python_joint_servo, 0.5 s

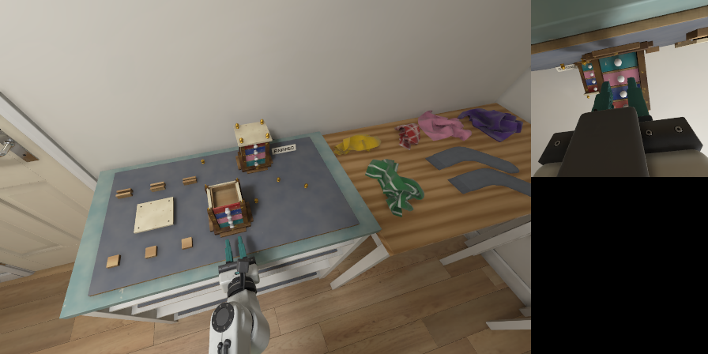R joints -117 51 125 107 26 -10 110, 738 211 79, 95 0 -31, 0 100 0, 25. Torso joints 597. Base. Camera 514 176 680, 58 -15 -80, -26 -97 0
arm.servo_j([-2.035, 0.893, 2.189, 1.863, 0.460, -0.177, 1.922])
arm.gripper.move(0.025)
torso.move(0.597)
base.move(0.000, 0.000, 0.000)

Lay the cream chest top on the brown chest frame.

arm.servo_j([-2.034, 0.893, 2.188, 1.862, 0.460, -0.177, 1.921])
base.move(0.014, 0.036, 0.001)
